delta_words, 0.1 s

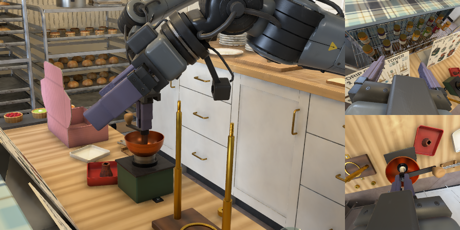R -71 368 1060, 0 100 0, -50 0 87, 12. L -88 160 541, -76 64 1, 2 0 100, 94. Base. Camera 564, 0 31 95, 100 -1 0

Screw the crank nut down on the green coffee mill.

R right 0 cw 25 open 15 L right 0 B500500500
